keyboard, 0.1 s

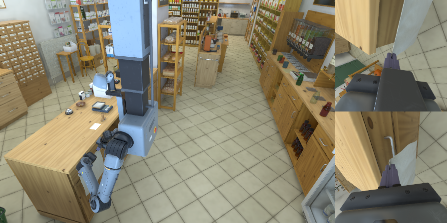R -579 1176 1218, -54 83 13, 81 56 -19, 2. L -636 1174 973, -55 83 13, 81 56 -18, 2. Base. Camera 2050, 1 54 84, 100 -2 0

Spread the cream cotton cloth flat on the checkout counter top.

R> a4 r11 w5 i1 j1 x2 L> a4 r11 w5 i1 j1 x2
